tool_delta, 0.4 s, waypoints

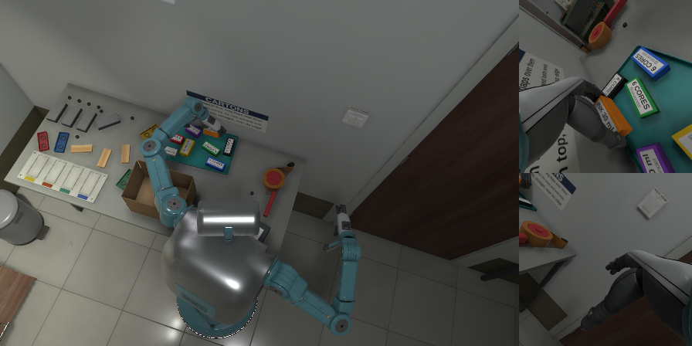R 464 1566 479, 3 94 34, 10 -34 93, 96, tips 15 -12 123, 21 106 124, 4 106 126. L -101 1667 956, -9 98 18, -95 -14 28, 75, tips 15 0 125, 22 -90 125, 4 -90 125. Base. Camera 1758, 7 91 40, 100 -8 0

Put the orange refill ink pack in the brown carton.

R500500500t500500501i500499500m500500500 L616563402500500498485t500490501i500507501m500504500 B500500500
